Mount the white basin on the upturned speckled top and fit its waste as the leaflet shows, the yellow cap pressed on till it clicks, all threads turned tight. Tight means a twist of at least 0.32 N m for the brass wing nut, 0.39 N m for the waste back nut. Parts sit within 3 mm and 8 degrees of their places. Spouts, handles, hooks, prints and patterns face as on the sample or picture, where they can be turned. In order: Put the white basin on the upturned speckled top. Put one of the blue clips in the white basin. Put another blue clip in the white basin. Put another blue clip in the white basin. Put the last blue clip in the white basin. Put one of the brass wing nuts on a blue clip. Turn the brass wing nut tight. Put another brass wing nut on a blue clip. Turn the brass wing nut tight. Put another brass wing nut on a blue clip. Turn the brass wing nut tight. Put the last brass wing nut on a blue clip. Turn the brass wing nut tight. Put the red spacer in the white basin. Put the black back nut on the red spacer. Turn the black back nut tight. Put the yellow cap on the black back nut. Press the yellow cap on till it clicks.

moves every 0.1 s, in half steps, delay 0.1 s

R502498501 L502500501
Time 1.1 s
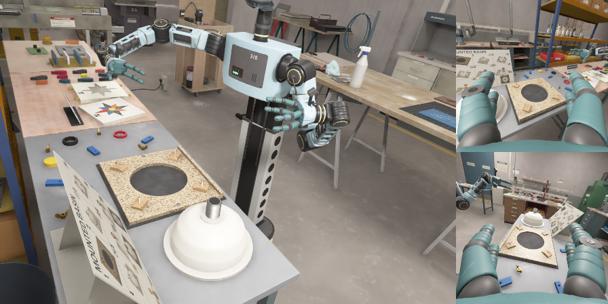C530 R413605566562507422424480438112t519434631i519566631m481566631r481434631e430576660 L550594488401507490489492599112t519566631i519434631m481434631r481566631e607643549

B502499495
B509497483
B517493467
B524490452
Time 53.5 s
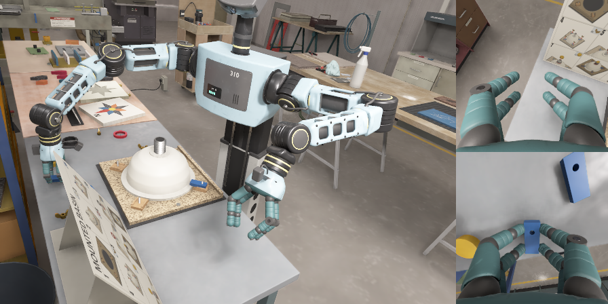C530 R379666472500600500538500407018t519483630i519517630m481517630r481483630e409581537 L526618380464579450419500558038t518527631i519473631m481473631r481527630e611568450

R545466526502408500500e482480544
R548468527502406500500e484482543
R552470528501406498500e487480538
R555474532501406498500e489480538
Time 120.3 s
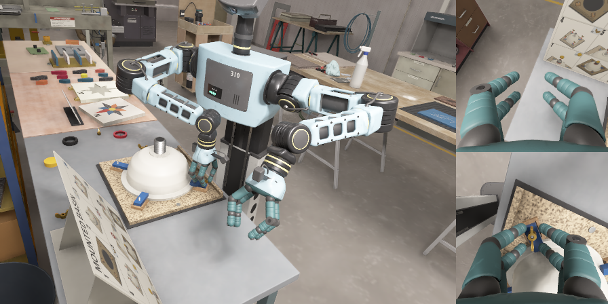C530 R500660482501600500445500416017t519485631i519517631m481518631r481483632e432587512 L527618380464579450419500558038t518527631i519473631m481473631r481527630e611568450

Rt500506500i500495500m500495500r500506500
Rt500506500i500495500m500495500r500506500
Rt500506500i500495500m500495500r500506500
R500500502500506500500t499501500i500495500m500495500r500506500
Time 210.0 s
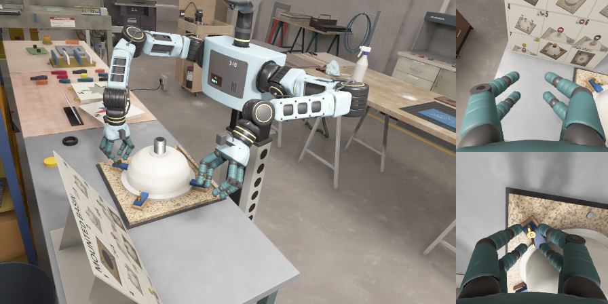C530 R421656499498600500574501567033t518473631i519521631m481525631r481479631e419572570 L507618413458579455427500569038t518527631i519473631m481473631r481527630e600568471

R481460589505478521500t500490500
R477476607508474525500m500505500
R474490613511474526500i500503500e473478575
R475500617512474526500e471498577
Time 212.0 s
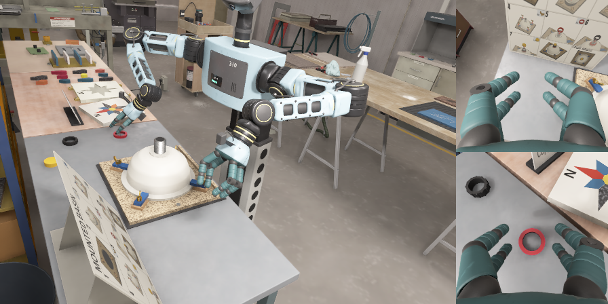C530 R404661568439578513521500598070t518457631i519543631m481543631r481457631e408582622 L507618413458579455427500569038t518527631i519473631m481473631r481527630e600568471

hold
R494506501
R486514503502498500500
R483520504
R483522504
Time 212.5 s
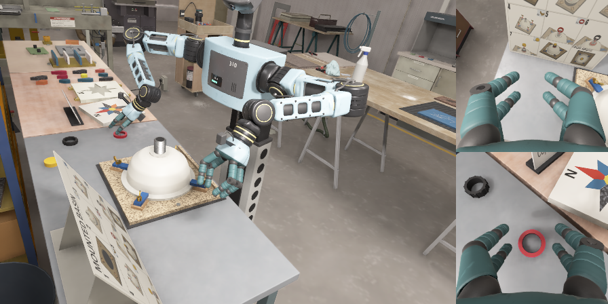C530 R403662568439578513521500598070t518457631i519543631m481543631r481457631e408582622 L507618413458579455427500569038t518527631i519473631m481473631r481527630e600568471

R486526503e502520501
R495530503
R497526503
R500520502
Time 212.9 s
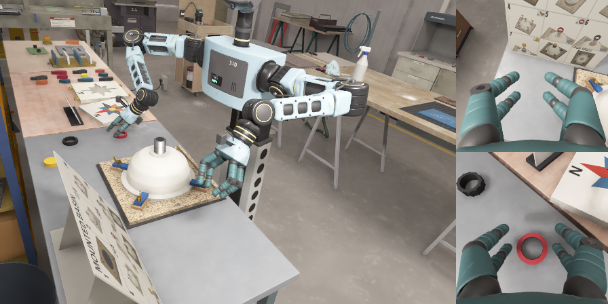C530 R401667569439578514520499598070t518457631i519543631m481543631r481457631e408585622 L507617413458579455427500569038t518527631i519473631m481473631r481527630e600568471

hold
hold
hold
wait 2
R501502504t500505500i500495500m500495500r500505500
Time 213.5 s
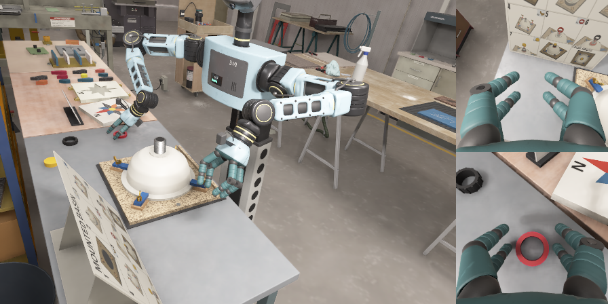C530 R401669568439578513520499598070t518457631i519543631m481543631r481457631e408586621 L507618413458579455427500569038t518527631i519473631m481473631r481527630e600568471

R501502504498500500500
Rt500505500i500495500r500505500
Rt500505500i500495500m500495500r500505500
R500502502t500504500i500495500m500495500r500505500
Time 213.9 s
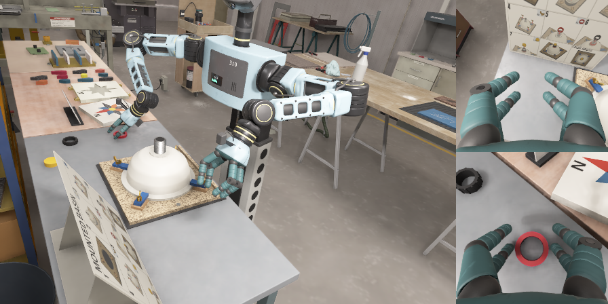C530 R401669569438578513520500598061t518462631i519539631m481540631r481461631e409586621 L507618413458579455427500569038t518527631i519473631m481473631r481527630e600568471

hold
Rt500502500i500496500r500504500
R500498500t500508499i500489499m500488499r500512499
R502484500500498500500t500514497i500480496m500478496r500522496
R504464493501494498500t500499500i500502500m500498500r500501500
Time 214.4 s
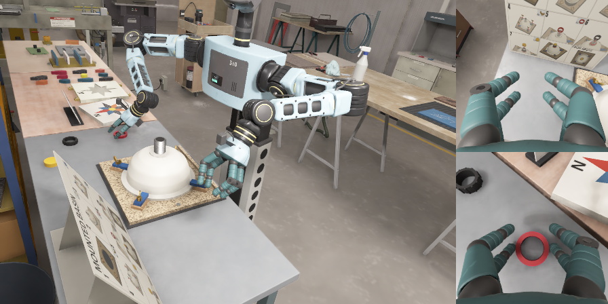C530 R401669569439578513520500598050t518467631i519533631m481536631r481465631e409586621 L507618413458579455427500569038t518527631i519473631m481473631r481527630e600568471

R516440473503484495500m500499500r500499500
R529426452504472491500
R544422429505462486500
R554422417504456484500i500502500m500498500
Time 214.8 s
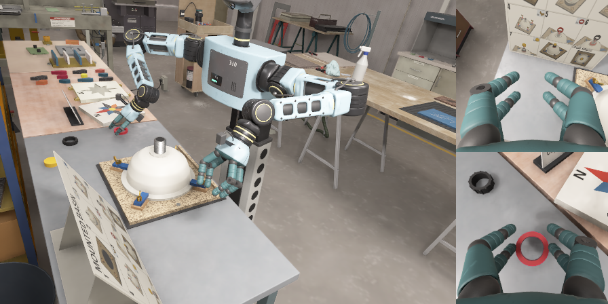C530 R403661565440579509513498599049t518467631i519532631m481535631r481465631e409583623 L507617413458579455427500569038t518527631i519473631m481473631r481527630e600568471

R560426409505454486500e493464444
R564428406503452487500
R567432403502452489500m500497500r500502500
R569434403502452489500
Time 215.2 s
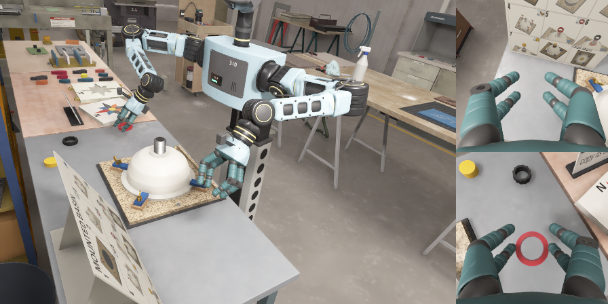C530 R412649550446584497487496599052t518466631i519534631m481535631r481465631e407578615 L507618413458579455427500569038t518527631i519473631m481473631r481527630e600568471

R571434402500452492500
R571436404498452492500
R574436406496452493500r500503500e510466432
R576438405495452495500e512464433
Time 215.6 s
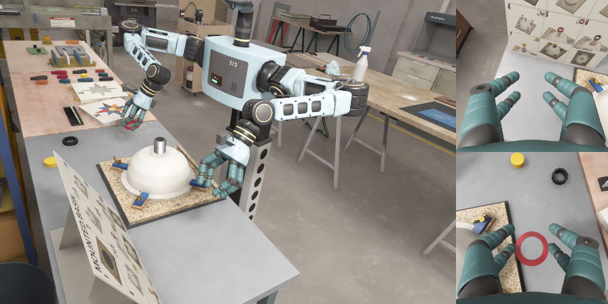C530 R423638533452586484461496592052t518466631i519534631m481535631r481464631e407573604 L507618413458579455427500569038t518527631i519473631m481473631r481527630e600568471

R576438405493452498500e516466432
R578442405491452498500m500497499e519474434
R578444407490450500500r500504499e523476435
R580448406490450502500e525478434
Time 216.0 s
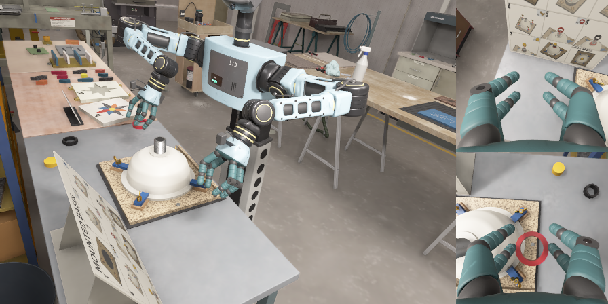C530 R436628517461587470438499578052t518466631i519534631m481535631r481465631e410567592 L507618413458579455427500569038t518527631i519473631m481473631r481527630e600568471

R582454406487448505500e527482436
R580462406485448506500r500504500
R576476414483450508500m500496500
R564492425483454508500
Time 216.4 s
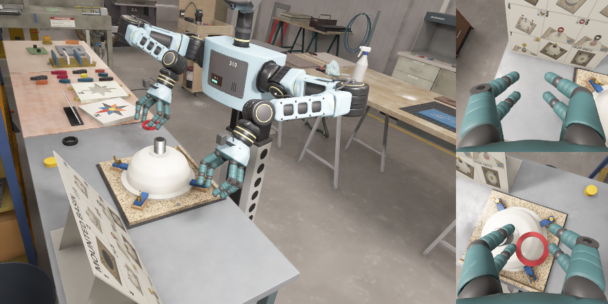C530 R449621501469584455418501557052t518466631i519534631m481535631r481465631e414564581 L507618413458579455427500569038t518527631i519473631m481473631r481527630e600568471

R550508443485462508500
R534518461489472507500
R518516479493482504500
Rm500495500
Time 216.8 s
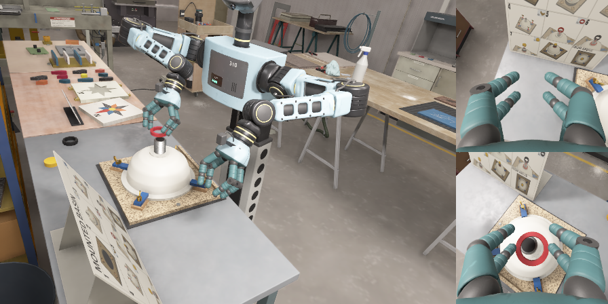C530 R459620489477579443407500537052t518466631i519534631m481535631r481465631e417565574 L507618413458579455427500569038t518527631i519473631m481473631r481527630e600568471

hold
hold
Rr500505500
hold
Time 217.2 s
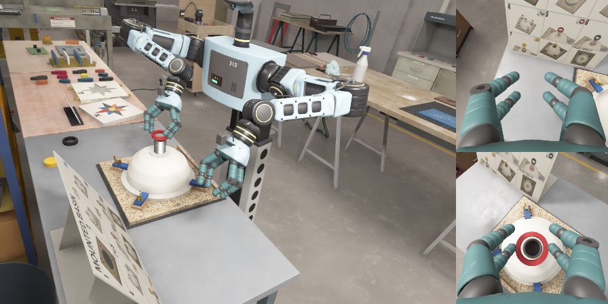C530 R460622488479578441406500533052t518466631i519534631m481534631r481465631e417566573 L507618413458579455427500569038t518527631i519473631m481473631r481527630e600568471

R499504504
R499512504498500500500r500505499
R499520504
R499524504
R499530504
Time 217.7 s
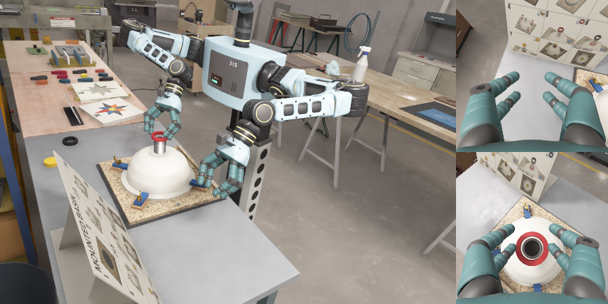C530 R460623488479577440406500533052t518466631i519534631m481535631r481465631e417567573 L507618413458579455427500569038t518527631i519473631m481473631r481527630e600568471

R501540504
R501550504
R501558504m500495499
R501550504
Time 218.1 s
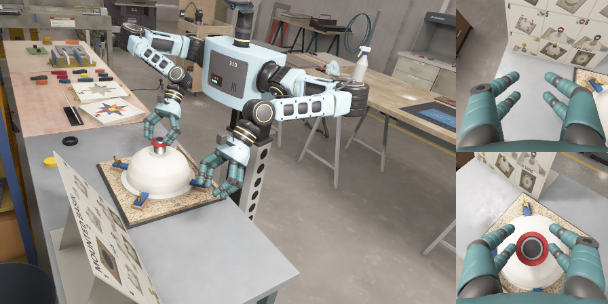C530 R460629488479577440406500533052t518466631i519534631m481535631r481465631e417570573 L507618413458579455427500569038t518527631i519473631m481473631r481527630e600568471

R501536504m500494499
R501520504
hold
Rr500506500
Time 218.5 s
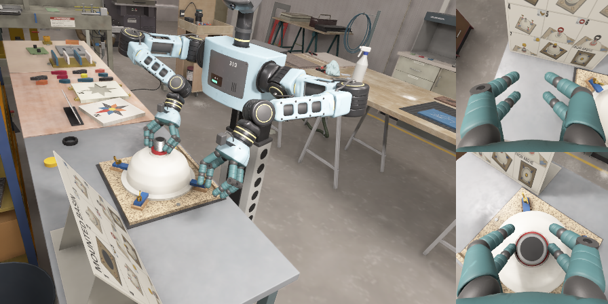C530 R460636488479577440406500533052t518466631i519534631m481534631r481465631e417574571 L507618413458579455427500569038t518527631i519473631m481473631r481527630e600568471

hold
R499500502
hold
Rt500494500i500506500m500501500r500500499
Rt500488500i500512500m500509500r500492500
R499498502m500511500r500490500
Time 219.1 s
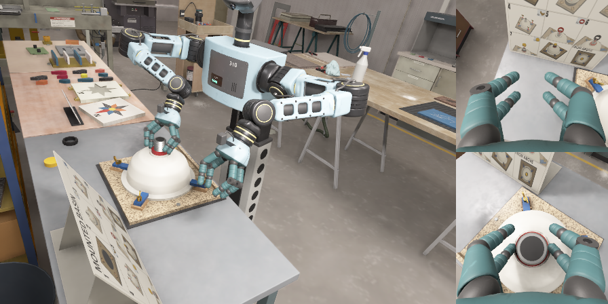C530 R460637488479577440406500533054t518465631i519535631m481535631r481465631e417574571 L507618413458579455427500569038t518527631i519473631m481473631r481527630e600568471

Rm500511500r500489500
Rm500506500r500493500
Rr500497500
hold
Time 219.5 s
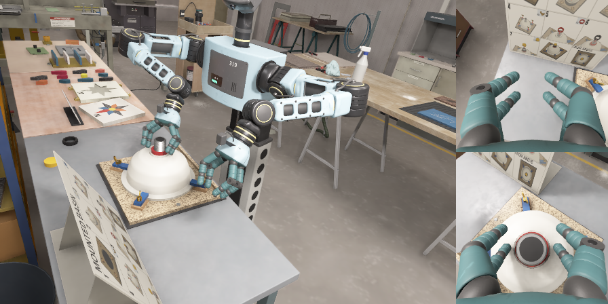C530 R460637488479577440406500533075t518454631i519545631m481545631r481455631e417574572 L507618413458579455427500569038t518527631i519473631m481473631r481527630e600568471

hold
R501496504
R501476504e504482499
R499450504
R488422509501502498500
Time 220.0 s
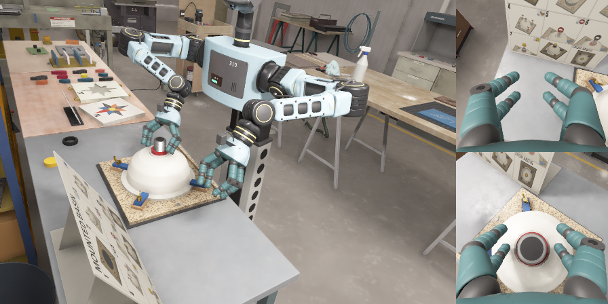C530 R460635488479577440406500533075t518454631i519546631m481546631r481454631e417573572 L507618413458579455427500569038t518527631i519473631m481473631r481527630e600568471

R473406517507506494500
R441422535512510489500
R412452552517514486500
R392484564519516483500
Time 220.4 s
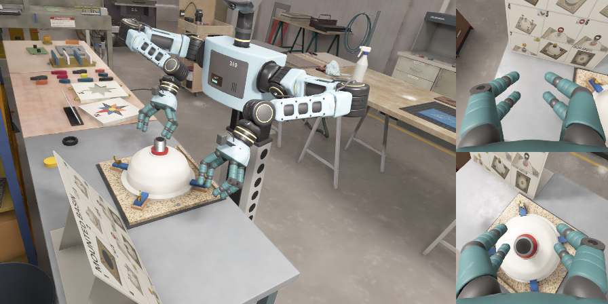C530 R454622491480581444407502537075t518454631i519546631m481546631r481454631e415566577 L508618413458579455427500569038t518527631i519473631m481473631r481527630e600568471

R383506568520516483500
R379522571520516483500e473518591
R381532570521516485500e478518588
R381538570519518485500e485522580
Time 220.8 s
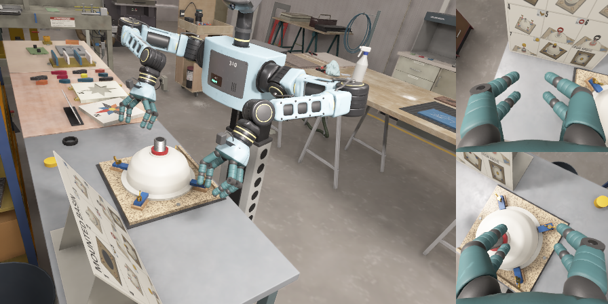C530 R435623502484588455411507545075t518454631i519546631m481546631r481454631e409568593 L507618413458579455427500569038t518527631i519473631m481473631r481527630e600568471

R383542570519518487500e489522573
R383546570519518487500e493520565
R383550570519516487500
R385552569518516489500
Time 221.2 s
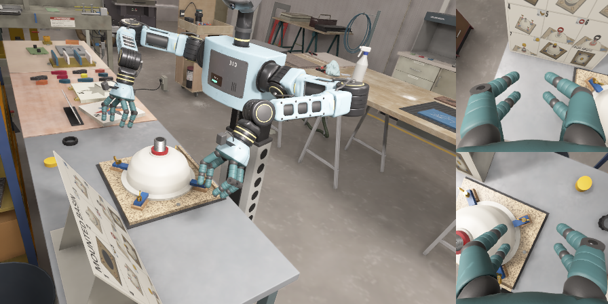C530 R416630513488593466416509554075t518454631i519546631m481546631r481454631e407571606 L507618413458579455427500569038t518527631i519473631m481473631r481527630e600568471

R387554569518516489500
R387558569518516489500
R389560566518514491500
R389564566518514491500
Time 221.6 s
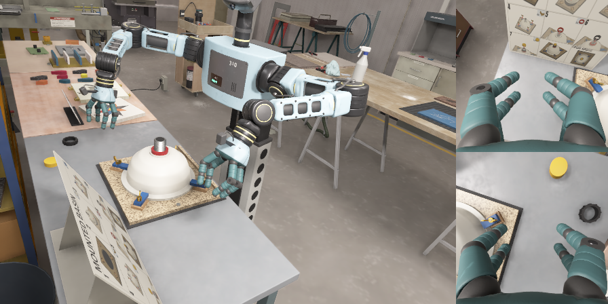C530 R397639525492597477422509562075t518454631i519546631m481546631r481454631e407575613 L507617413458579455427500569038t518527631i519473631m481473631r481527630e600568471

R391566566518516491500
R392568565518516491500
R398570562519516493500
R409568555519514493500
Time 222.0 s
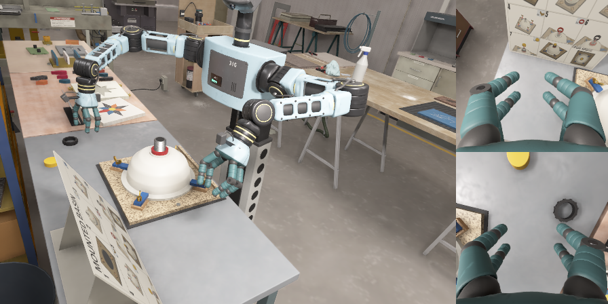C530 R379651535497599488428506569075t518454631i519546631m481546631r481454631e407579613 L507617413458579455427500569038t518527631i519473631m481473631r481527630e600568471

R421564546517514496500e498524449
R439554536516512496500e503518454
R457542525512510499500
R477524514
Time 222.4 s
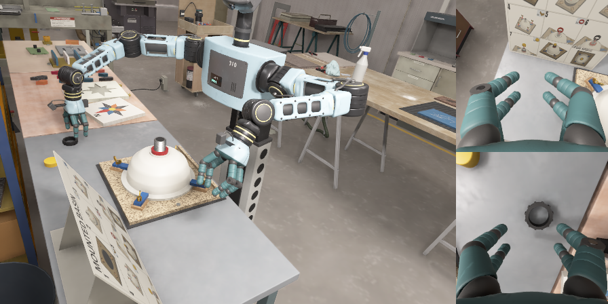C530 R366661543500600498434502575075t518454631i519546631m481546631r481454631e407583607 L507617413458579455427500569038t518527631i519473631m481473631r481527630e600568471

hold
R499502502
R500500502500500500500
hold
hold
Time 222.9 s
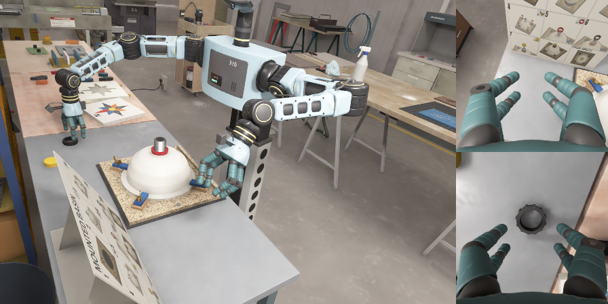C530 R364663544500600500435500576075t518454631i519546631m481546631r481454631e407584604 L507617413458579455427500569038t518527631i519473631m481473631r481527630e600568471

hold
R495504495t500505500i500495500m500495500r500505500
R489512488
R483518481t500505500i500495500m500495500
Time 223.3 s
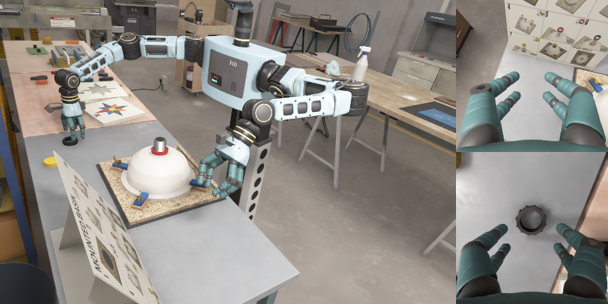C530 R364664544500600500435500576072t518456631i519544631m481544631r481456631e407585603 L507617413458579455427500569038t518527631i519473631m481473631r481527630e600568471

R483520480t500505500i500495500m500495500r500505500
R486524487t500505500i500495500m500495500r500505500
R494528493t500501500i500498500m500498500r500502500
R498526500t500506499i500491499m500491499r500509499
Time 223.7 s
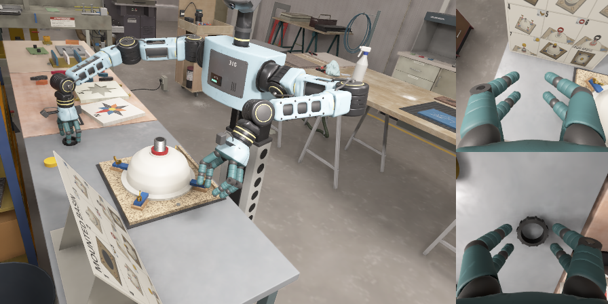C530 R361668541501600500435500576060t518462631i519538631m481539631r481461631e408588597 L507618413458579455427500569038t518527631i519473631m481473631r481527630e600568471

R500520502t500501500i500499500m500499500r500501500
Rt500507499i500490499m500490499r500510499
Rt500498500i500502500m500502500r500498500
Rr500498500
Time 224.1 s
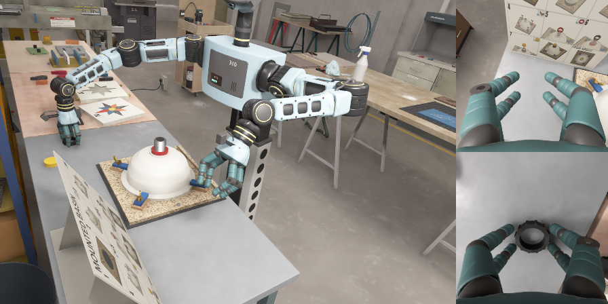C530 R361671541500600500435500576050t518467631i519533631m481533631r481467631e409590595 L507617413458579455427500569038t518527631i519473631m481473631r481527630e600568471

hold
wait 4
R502498501
R504498501
hold
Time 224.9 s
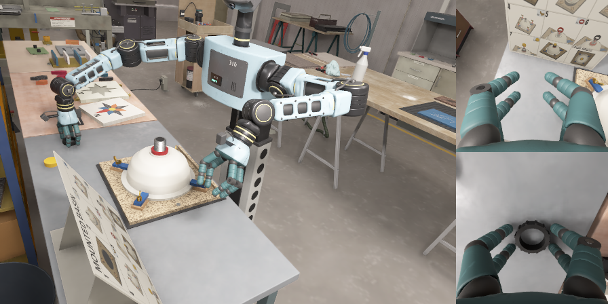C530 R361671541500600500435500576057t518463631i519536631m481536631r481464631e409590595 L507618413458579455427500569038t518527631i519473631m481473631r481527630e600568471

hold
hold
R501500504t500505500i500495500m500495500r500505500
R499502506500500502500
Rt500505500r500505500
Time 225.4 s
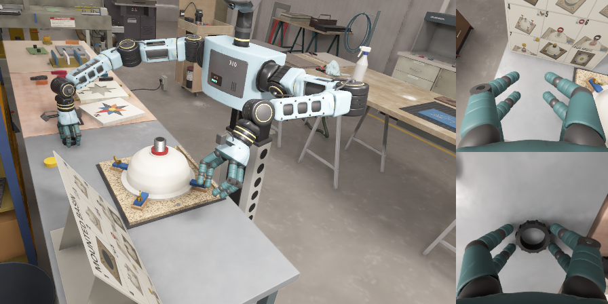C530 R361671541500600500435500576054t518465631i519535631m481535631r481465631e409590595 L507618413458579455427500569038t518527631i519473631m481473631r481527630e600568471

Rt500505500i500495500m500495500r500505500
Rt500505500i500495500m500495500r500505500
Rr500505500
Rt500499500i500501500m500501500r500505500
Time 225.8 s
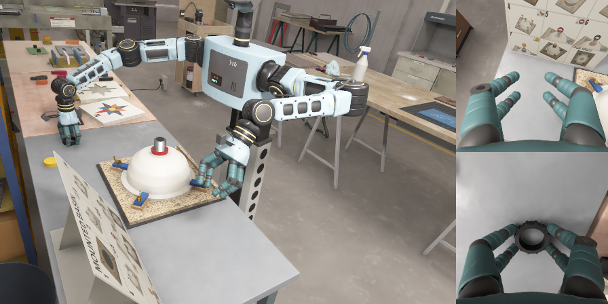C530 R361671541499600500435500576044t518470631i519530631m481530631r481470631e409590595 L507618413458579455427500569038t518527631i519473631m481473631r481527630e600568471

R502496501t500511498i500483496m500483496r500517496
R504480501500498500500t500523493i500465487m500465487r500533487
R510462498500492500500t500532487i500453476m500453476r500544476
R528442487500474500500t500530487i500455476
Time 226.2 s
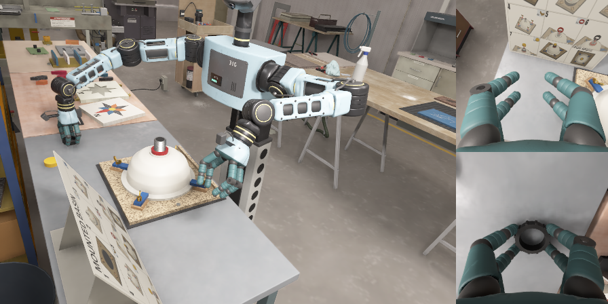C530 R361670541499600500435499576040t519473630i519528631m481528631r481473631e409589596 L507618413458579455427500569038t518527631i519473631m481473631r481527630e600568471

R550432475500454500500m500456476
R570430464502438500500
R586434456501430498500
R595440452501426498500
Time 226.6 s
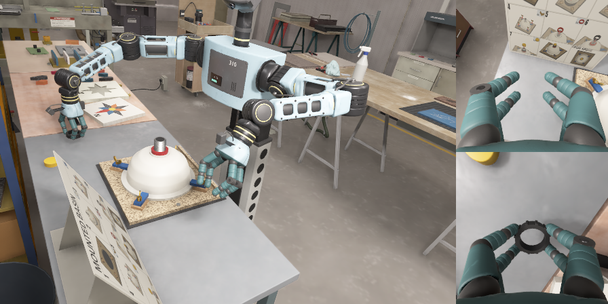C530 R369660536499600500418499557038t519474630i519528631m481527631r481474631e407584599 L507617413458579455427500569038t518527631i519473631m481473631r481527630e600568471

R599444451501424498500
R603446450500422498500
R603446448500424498500e503474481
R607446449500424498500e505472468
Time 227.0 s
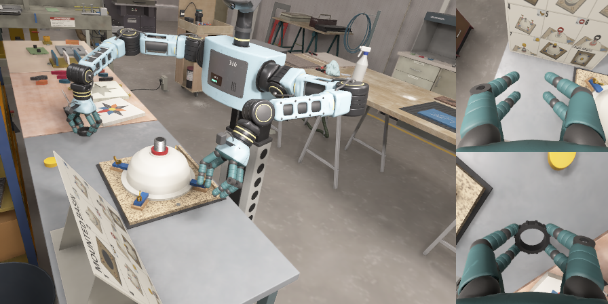C530 R384650528499600500402499517038t519474630i519528631m481527631r481474631e407580600 L507618413458579455427500569038t518527631i519473631m481473631r481527630e600568471

R606446447501426498500
R607448449501426498500
R607448449501428498500
R607448451500428498500
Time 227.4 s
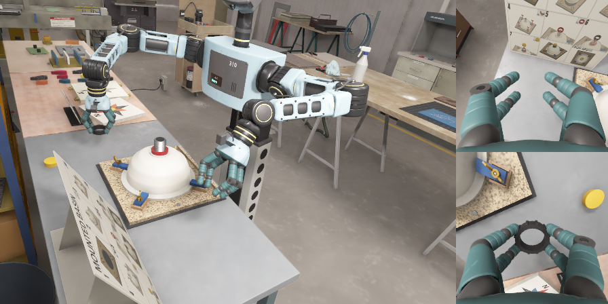C530 R401642519499600501403500475038t519474630i519528631m481527631r481474631e408575595 L507618413458579455427500569038t518527631i519473631m481473631r481527630e600568471

R607448451500430498500
R609448451500430498500
R610450453500430498500
R610450453500430498500
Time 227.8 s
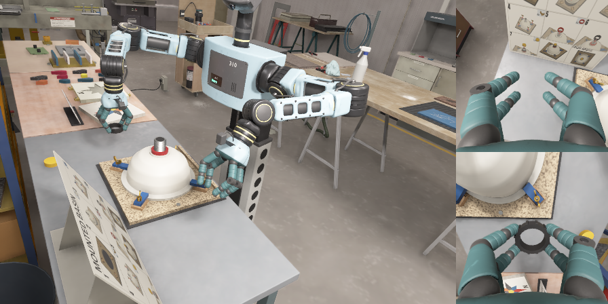C530 R419633510500600501421500439038t519474630i519528631m481527631r481474631e410572587 L507618413458579455427500569038t518527631i519473631m481473631r481527630e600568471

R610452453500430498500
R610454453500430498500e539474431
R610456453500430498500e543478430
R608464453498426499500
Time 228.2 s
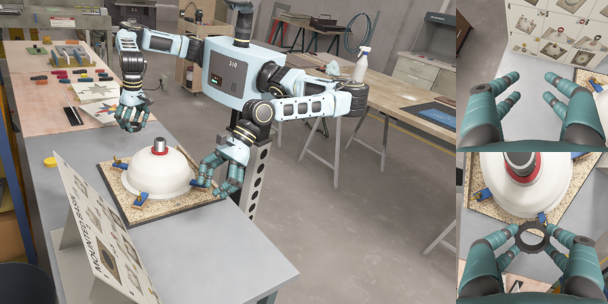C530 R437626502500600501451501413038t519474630i519528631m481527631r481474631e415569577 L507618413458579455427500569038t518527631i519473631m481473631r481527630e600568471

R606472455498426499500
R595486460498428499500
R581498468498434500500
R560508477500446500500
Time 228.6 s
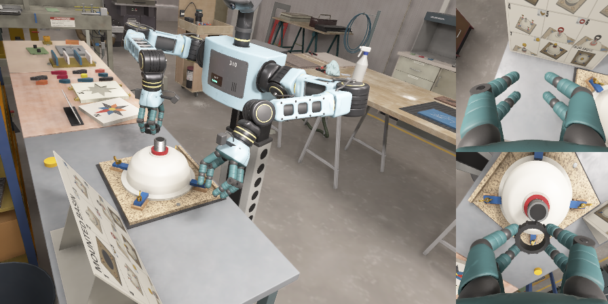C530 R454622494500600500490500400038t519474630i519528631m481527631r481474631e423567566 L507618413458579455427500569038t518527631i519473631m481473631r481527630e600568471

R542514486500460500500
R523512492500476498500
hold
R502502501
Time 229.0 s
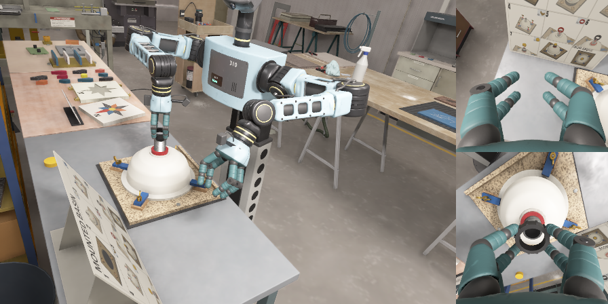C530 R461624491500600500512500401038t519474630i519528631m481527631r481474631e427568560 L507618413458579455427500569038t518527631i519473631m481473631r481527630e600568471

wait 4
R499500504
hold
hold
R497502505498492500500t499528489i501455476m501456476r501543477
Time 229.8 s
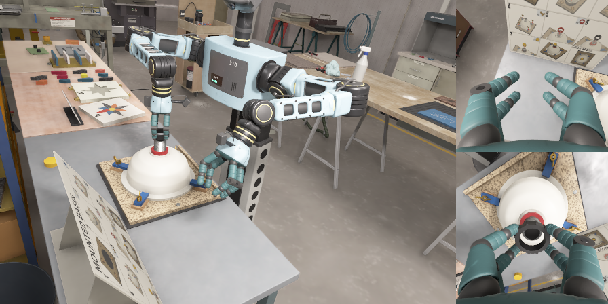C530 R461624491500600500513500401038t519474630i519528631m481527631r481474631e427568560 L507618413458579455427500569038t518527631i519473631m481473631r481527630e600568471

R497506505498486500500i501455476m501456476r501543477
R497510505499480502500i501455476m501456476r501543477
R497512503500480502500i501455476m501456476r501543477
R497512503i501455476m501456476r501543477
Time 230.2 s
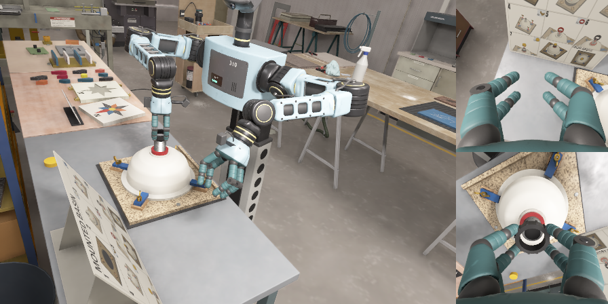C530 R460625491500600499521499402039t519473630i519528631m481527631r481474631e427569560 L507618413458579455427500569038t518527631i519473631m481473631r481527630e600568471

R499512502500492500500i501455476m501456476r501543477
R499512504i501455476m501456476r501543477
R501512504i501455476m501456476r501543477
R501516504i501455476m501456476r501543477
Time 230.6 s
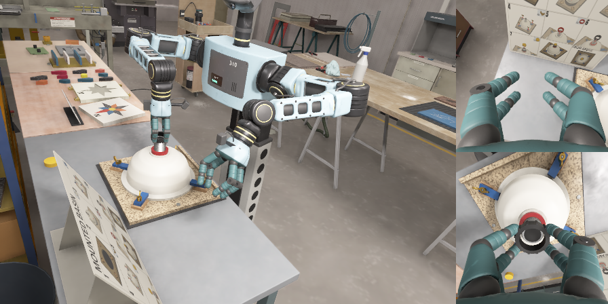C530 R460627491500600500526500403039t519473630i519528631m481527631r481474631e427570560 L507618413458579455427500569038t518527631i519473631m481473631r481527630e600568471

R499522504i501455476m501456476r501543477
R499526504i501455476m501456476r501543477
R499528502i501455476m501456476r501543477
R499528504i501455476m501456476r501543477
